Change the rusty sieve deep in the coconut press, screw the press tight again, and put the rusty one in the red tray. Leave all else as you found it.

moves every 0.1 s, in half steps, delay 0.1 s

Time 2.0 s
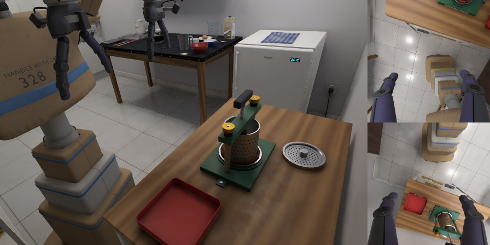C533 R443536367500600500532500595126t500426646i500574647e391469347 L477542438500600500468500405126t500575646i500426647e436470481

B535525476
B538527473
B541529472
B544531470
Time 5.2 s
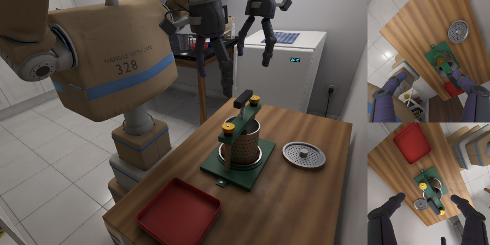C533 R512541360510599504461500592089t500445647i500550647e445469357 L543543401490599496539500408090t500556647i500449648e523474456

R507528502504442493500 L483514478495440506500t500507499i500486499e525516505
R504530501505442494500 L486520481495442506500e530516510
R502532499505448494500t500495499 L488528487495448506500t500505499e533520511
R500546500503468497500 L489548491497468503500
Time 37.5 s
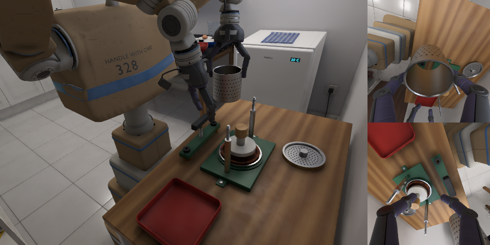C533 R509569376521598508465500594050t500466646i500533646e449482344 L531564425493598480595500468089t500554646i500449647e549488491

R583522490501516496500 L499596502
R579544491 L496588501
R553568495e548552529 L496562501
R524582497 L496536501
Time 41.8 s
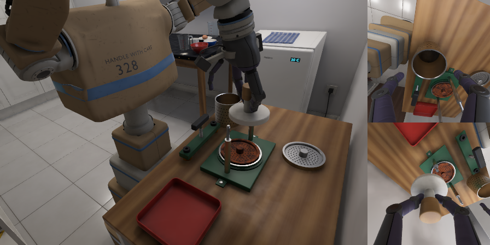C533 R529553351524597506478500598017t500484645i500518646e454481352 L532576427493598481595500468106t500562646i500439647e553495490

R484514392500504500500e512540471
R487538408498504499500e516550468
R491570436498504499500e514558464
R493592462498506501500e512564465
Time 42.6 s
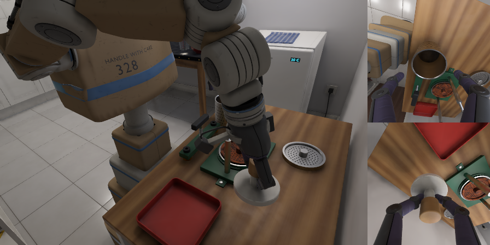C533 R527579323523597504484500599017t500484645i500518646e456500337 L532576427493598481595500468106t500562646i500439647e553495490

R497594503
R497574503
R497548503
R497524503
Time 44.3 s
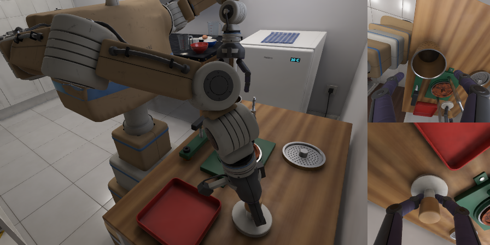C533 R527603323524597504486500599017t500484645i500518646e458515334 L532576426493598481595500468106t500562646i500439647e553495490

Rt500498500i500502500 Lt500490500i500510500
Rt500496500i500504500 Lt500495500i500511500
Rt500489500i500509500 Lt500496500i500511500
Rt500485500i500513500 Lt500496500i500511500
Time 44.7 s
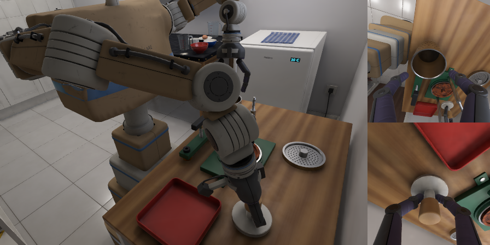C533 R527603323524597504486500599022t500482645i500521646e458516334 L532576426493598481595500468083t500550646i500450647e553495490

R497486503t500489500i500509500 Lt500494500i500511500
R496472501t500495500 L496498501t500492500i500512500
R496448501 Lt500492500i500512500
R496424501 Lt500490500i500506500
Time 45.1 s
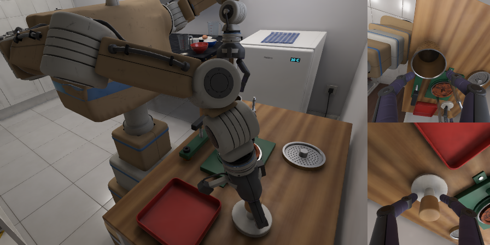C533 R527601323524597503486500599046t500468646i500531646e458514334 L532576426493598481595500468063t500543646i500464647e553495490

R496404501 Lt500489500i500504500
R497392503500498500500 Lt500496499i500507498
R496390507500496500500 Lt500488497i500521494
R496392516501494502500 Lt500495499i500506498
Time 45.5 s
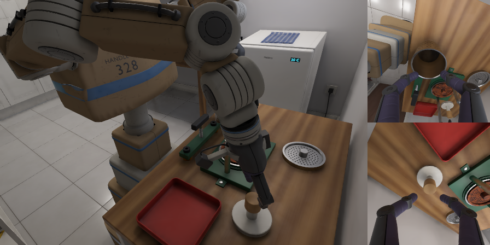C533 R527582323524597503485500599047t500468646i500531646e456503336 L532576426493598481595500468044t500532646i500472647e553495490

R501404539501494502500 Lt500486498i500514496
R504422568500496500500 Lt500502502i500489503
R504452591500496500500
R506476603500494500500
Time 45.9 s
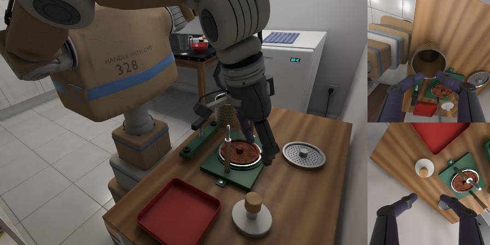C533 R528562332524597504482500598047t500468646i500531646e455491342 L532576426493598481595500468021t500522645i500484644e553495490

R508492610501494502500 Lt500503500
R509500612
R508512608502498499500
R505528599502498499500
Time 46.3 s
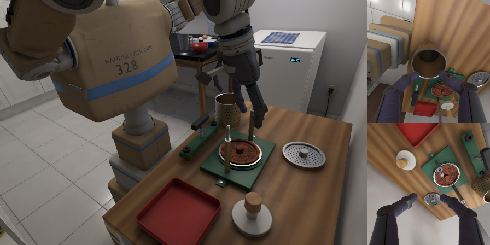C533 R530559355523597504478501598047t500468646i500531646e458488349 L532576426493598481595500468039t500528646i500473647e553495490

R503556580
R502580554
R500596527
R497604509
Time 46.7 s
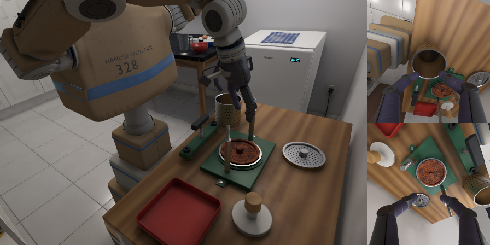C533 R531571372523597505478500597047t500468646i500531646e463494352 L532576427493598481595500468040t500529646i500473647e553495490

R496598501
R496588499
R496574499
R496552499
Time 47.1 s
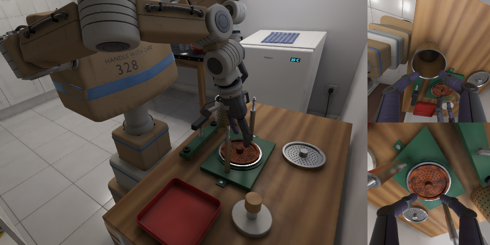C533 R531593373523597505478500597047t500468646i500531646e467507350 L532576426493598481595500468040t500529646i500473647e553495490

R496528499
hold
hold
R498496501
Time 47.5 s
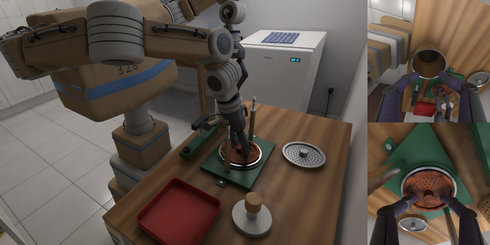C533 R531600373523597505478500597047t500468646i500531646e468512349 L532576426493598481595500468040t500529646i500473647e553495490

hold
Rt500504500i500495500
R496498499
R496500499t500504500
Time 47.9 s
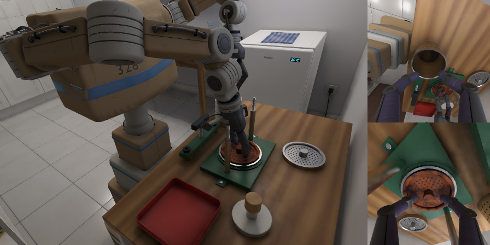C533 R531600373523597505478500597043t500470646i500529646e468512350 L532576426493598481595500468040t500529646i500473647e553495490

Rt500504500i500495500
R496498499t500504500i500496500
Rt500504500i500496500
Rt500504500i500496500
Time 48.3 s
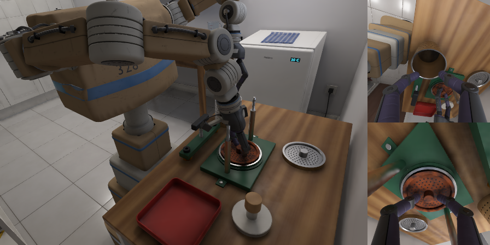C533 R531601373523597505478500597032t500475646i500524646e468513349 L532576426493598481595500468040t500529646i500473647e553495490

Rt500504500i500496500
Rt500504500i500496500
Rt500504500i500496500
Rt500504500i500496500
Rt500504500i500496500
Rt500499500i500499500
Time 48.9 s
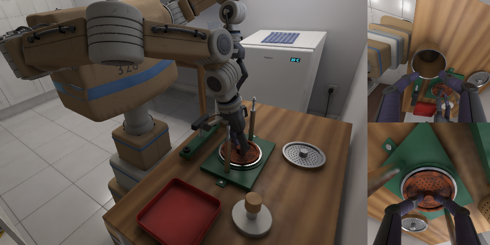C533 R531600373523597505478500597019t500482646i500518647e468513349 L532576426493598481595500468040t500529646i500473647e553495490

Rt500507498i500489496
Rt500515494i500477490
Rt500521490i500470484
Ri500471485
Rt500520491i500470485
R498492501
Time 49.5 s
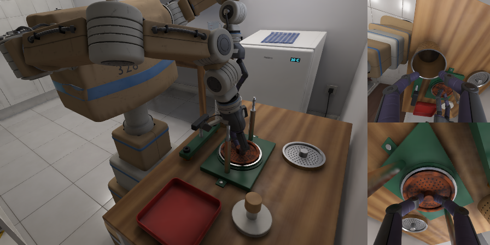C533 R531601373523597505478500597015t500484645i500516646e468513349 L532576426493598481595500468040t500529646i500473647e553495490

R498468501
R496440499e493460504
R496414499
R496396499
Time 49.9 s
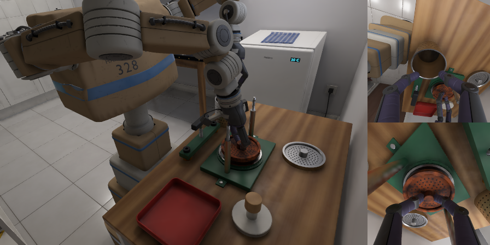C533 R531595373523597505478500597015t500484645i500516646e467508349 L532576426493598481595500468040t500529646i500473647e553495490

R496388501
R496390499 L498496499
R493390496 L505496490498496501500
R484394488500498500500 L515498479498492501500
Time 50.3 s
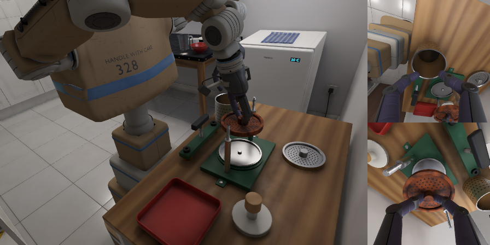C533 R531572373524597505478500597015t500484645i500516646e463495352 L532576426493598481595500468040t500529646i500473647e553495490

R462416463 L529498458496486501500
R438446439500496500500 L544498439494480500500
R423472425500492500500e433476430 L557498424494476500500
R420486422500488500500e429486430 L560498421494474500500
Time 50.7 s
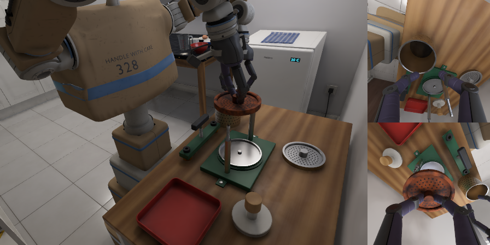C533 R524554366524597506476500597015t500484645i500516646e454485347 L539576418494597477597501477040t500529646i500473647e553496485

R419494424501486502500e428496434 L562496421491472498500
R419498426501488502500e428504440 L564496420491472498500
R419500424501488502500e425508445 L565496418491472498500
R421504424500488500500e424506456 L565498416491474498500
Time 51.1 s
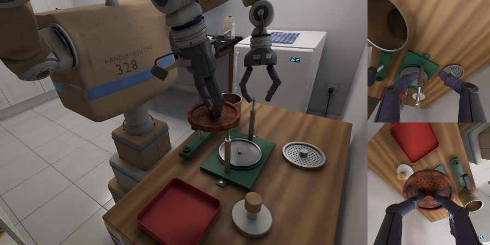C533 R508553349523597508467500595015t500484645i500516646e437483332 L553576401498596472600501497040t500529646i500473647e551499474

R424520429498488501500e432512462 L561502419491474497500
R430538433499486502500e440524462 L562510421491472497500
R445562448501486502500e460538464 L555530427491472497500
R460584464500488500500e476548468 L549552435491472497500
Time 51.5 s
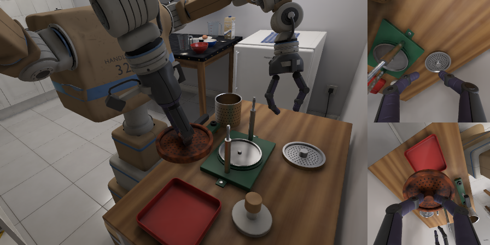C533 R492558333522597510458500591015t500484645i500516646e421486322 L567578383505594468599501516040t500529646i500473647e545503457

R478598482498488501500 L539572449493480496500
R490600495498488501500 L527578465495488497500
R496602501500492500500 L514570483
R497594503500496500500 L501550498
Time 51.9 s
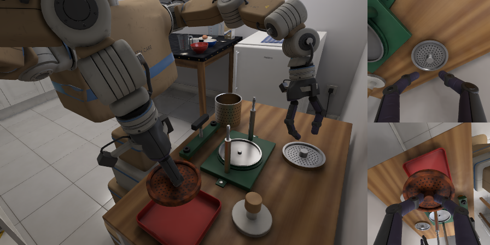C533 R486579327521597512450500587015t500484645i500516646e418497315 L576592371510593465595501530040t500529646i500473647e536518442

R497578503 L497528505
R499556504
R499528504
hold
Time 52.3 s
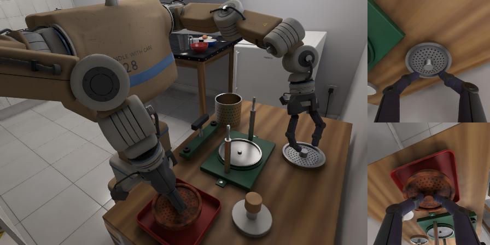C533 R486596327520597513448499586015t500484645i500516646e421507313 L577599370511593464595501531040t500529646i500473647e534524439

R499496502
L496498507
hold
hold
hold
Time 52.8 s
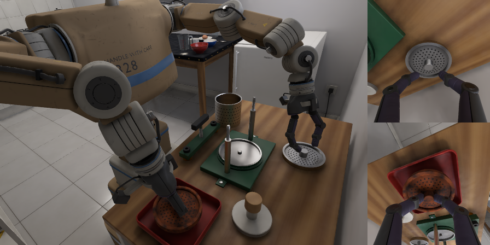C533 R486598327520597513448500586015t500484645i500516646e421508313 L577599370511593464595500531040t500529646i500473647e534524439

R501496504
hold
R501494504
hold
hold
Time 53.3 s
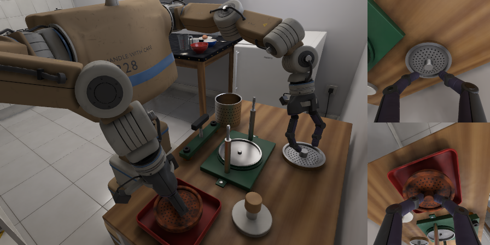C533 R486598327520597513448500586015t500484645i500516646e421508313 L577599370511593464595500531040t500529646i500473647e534524439

R502498506
R505500509
R504504507
R501506504
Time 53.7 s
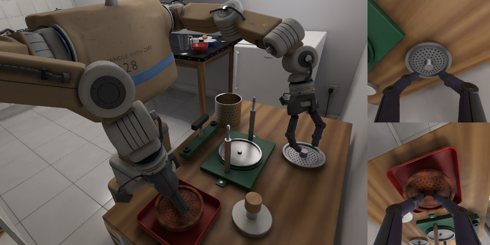C533 R487598328520597513448500586015t500484645i500516646e422508313 L577599370511593464595500531040t500529646i500473647e534524439

R499508502e509504502
R499508502e509504502
R499508502e509506502
R499510504e506508500
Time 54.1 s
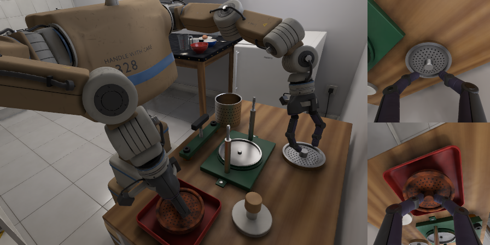C533 R487601328520597513448500586015t500484645i500516646e423509313 L577599370511593464595500531040t500529646i500473647e534524439

R499510504e506506500
R499508502
R499508502
R499508502
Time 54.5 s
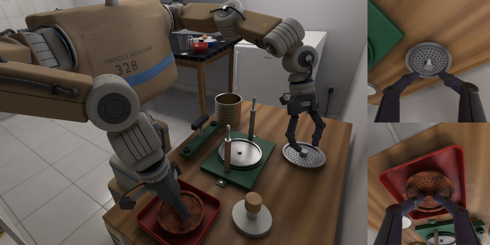C533 R487604328520597513448500586015t500484645i500516646e424510313 L577599370511593464595500531040t500529646i500473647e534524440

R499504502
hold
hold
R499502502t500510496i500484494 L496512507t500495500i500505500
Rt500499500i500499500 L495524510
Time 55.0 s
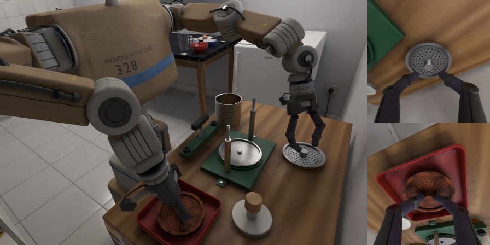C533 R487605328521597513448500586015t500484645i500516646e424511313 L577599370511593464595500531040t500529646i500473647e534524439

Rt500498500i500502500 L495526510i500505500
Rt500496500i500504500 L497520509t500495500i500505500
R497490503t500490500i500511500 L496510507i500505500
R497476503t500481500i500519500 L496500507t500495500i500505500
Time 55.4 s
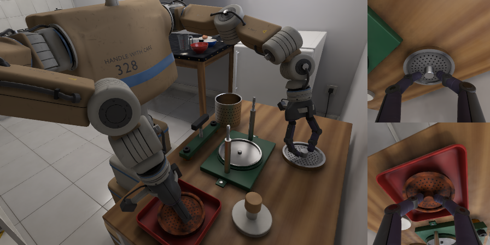C533 R487605328521597513448500586020t500481645i500518646e424511313 L577605370511593464595500531029t500523646i500478647e534528440

R501448504500502500500t500485501i500515501 Lt500495500i500505500
R505424503500506500500t500493500i500509500 Lt500495500i500505500
R519412501500514500500i500502500 Lt500501500i500505500
R535412500500520500500t500501500 Lt500493497i500511495
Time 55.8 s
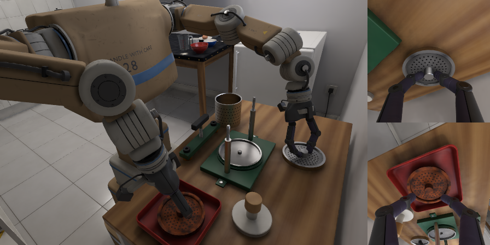C533 R488595328521597512450500587053t500465646i500534647e422506314 L577605370511593464595500531019t500518646i500482647e535528440

R562430498500524500500 Lt500485493i500522489
R584454494500526500500 Lt500477490i500529484
R598476492500526500500
R602492490498526501500
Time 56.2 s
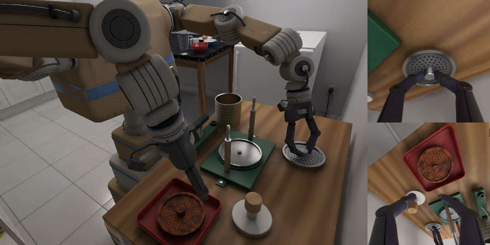C533 R500581327523597509466500594052t500466646i500534646e430499319 L577606371511593464595500531016t500517645i500485646e535528440

R598506492498524501500
R594516493498524499500 L496492507i500529485
R567528494 L494470508
R537536497 L493444511
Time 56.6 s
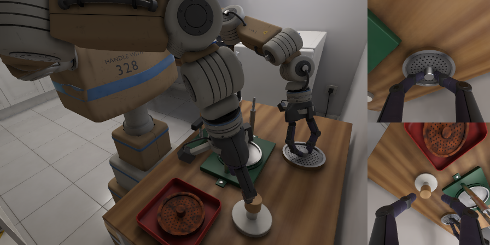C533 R522582324523597505484499599052t500466646i500534646e451503331 L577605370511593464595500531015t500517645i500485646e535527440

R514524498 L489418514
R502506499499502498500 L487402519500502500500
L484396524500504500500
R495498504 L482394524500504500500
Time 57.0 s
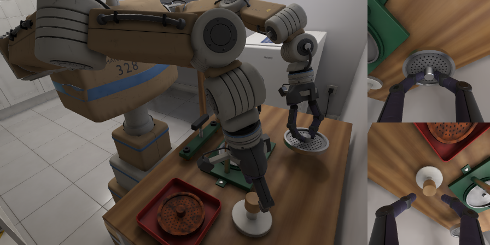C533 R527587324524597504486500599052t500466646i500534646e457508335 L576590372512593464595500531015t500517645i500485646e539516445

L478398523502504501500
L471400523502506501500
R496498501 L456404520501506502500e489438520
L439416514501506502500e485440521
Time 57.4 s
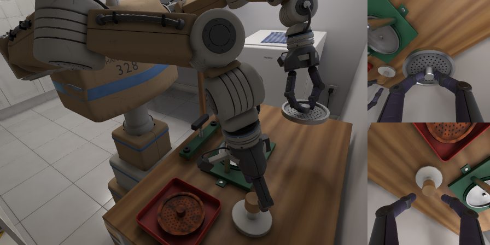C533 R527587324524597504486500599052t500466646i500534646e457508335 L572568376511593464596499527015t500517645i500485646e540501451

L423436508e485458513
L406456501500504500500e487472506
L400480494500506500500
L395496492501506502500
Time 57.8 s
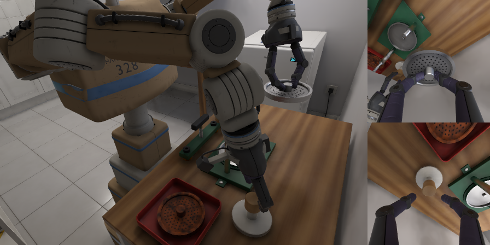C533 R527587324524597504486500599052t500466646i500534646e457508335 L557554377510593463597500524015t500517645i500485646e538491456

L399514491
L407534490
L436562494
L470584498
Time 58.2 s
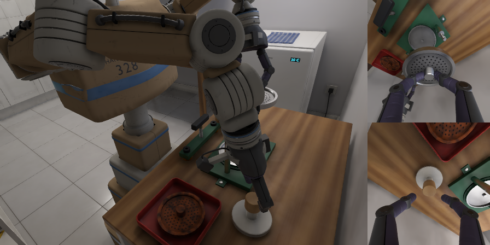C533 R527587324524597504486500599052t500466646i500534646e457508335 L535557374508593463598500522015t500517645i500485646e536491453

L489600503
L497598505
L499598504
L499596504e509558487
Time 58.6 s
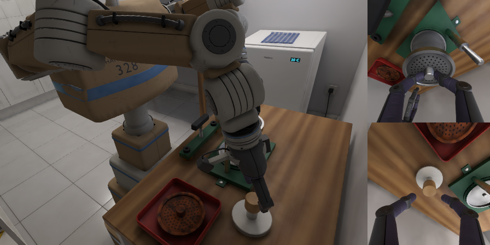C533 R527587324524597504486500599052t500466646i500534646e457508335 L531578373508593464598500522015t500517645i500485646e540503450

L499580502
L499558502
L499530504
hold
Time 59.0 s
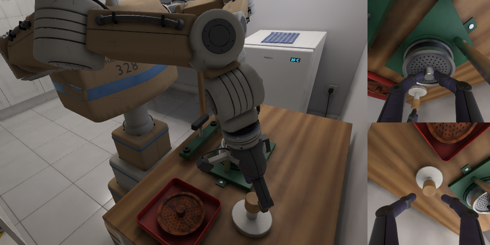C533 R527587324524597504486500599052t500466646i500534646e457508335 L531596373508593464598500522015t500517645i500485646e541513448

L499496502
hold
hold
hold
R495498504 L499496504
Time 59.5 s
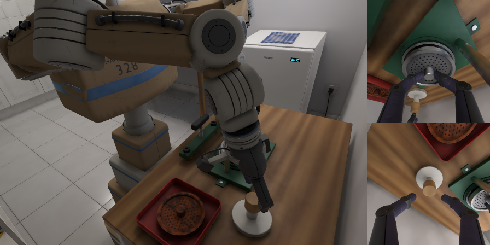C533 R527587324524597504486500599052t500466646i500534646e457508335 L531597374508593463598500521015t500517645i500485646e542514448

hold
hold
R497498503
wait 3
L497500503
L497504503
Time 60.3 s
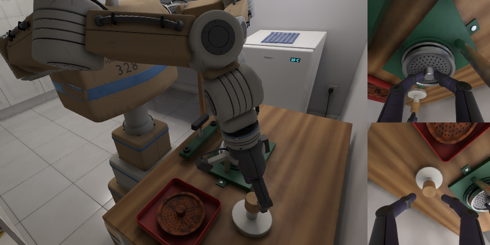C533 R527587324524597504486500599052t500466646i500534646e457508335 L531597374508593463598500521015t500517645i500485646e542514448

L497506503
L499506502
L499506504
L499506504
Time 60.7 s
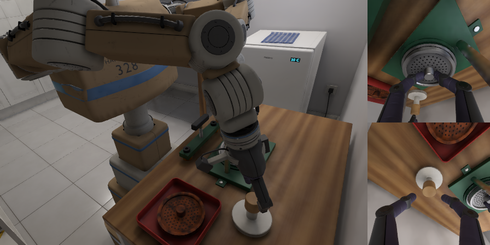C533 R527587324524597504486500599052t500466646i500534646e457508335 L531599374508593463598500521015t500517645i500485646e542516448

L499504502
L499502502
hold
hold
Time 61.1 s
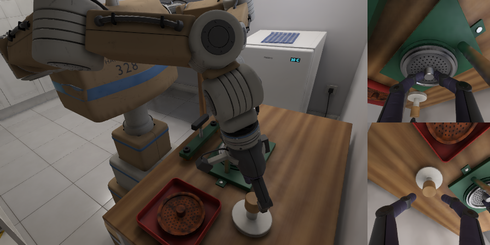C533 R527587324524597504486500599052t500466646i500534646e457508335 L531601374508593463598500521015t500517645i500485646e542517448

R497516503t500505500i500495500 L499500502t500489496i500515494
R497536503 Lt500501500i500501500
R495552504 Lt500502500i500498500
R495558504t500505500i500495500 Lt500504500i500496500
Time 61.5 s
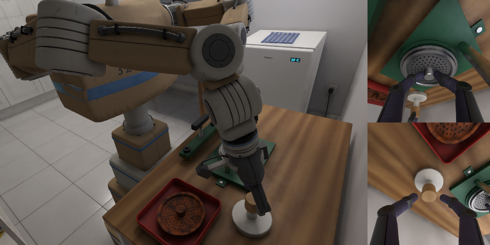C533 R527593324524597504486500599044t500470646i500531646e457510334 L531601374508593463598500521018t500518646i500484646e542517448

R497546503i500495500 L501490502t500510500i500489500
R497530503t500504500 L499474504t500525500i500475500
R497512505t500504500i500496500 L499446504t500533500i500467500
R497502505t500504500i500496500 L499422502t500534500i500464500
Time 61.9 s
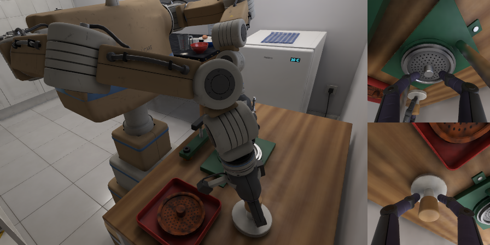C533 R526603324524597504486500599035t500474646i500526646e458517333 L531598374508593464598500522050t500535646i500468647e542515448

Rt500504500i500496500 L499402502t500521500
Rt500504500i500496500 L497396505e486434508
Rt500504500i500496500 L498394515
Rt500504500i500496500 L499398532502504499500
